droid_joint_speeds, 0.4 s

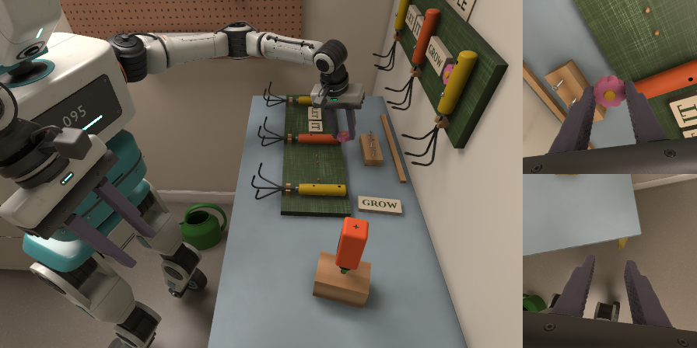R joints 112 46 -75 127 -77 96 -98, 376 -136 1134, 33 11 -94, 5 -99 -10, 40. L joints 71 61 -65 82 66 -89 -72, 553 480 944, 21 18 -96, -98 1 -21, 39. Torso joints 378. Base. Camera 676 -282 1545, -33 62 -71, 90 43 -5

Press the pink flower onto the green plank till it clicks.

[-0.01, 0.00, 0.00, 0.01, -0.01, -0.01, 0.00, 0.69, 0.04, -0.23, 0.02, 0.09, 0.04, -0.31, 0.92, 0.77, 0.003, 0.000, 0.000, 0.000]
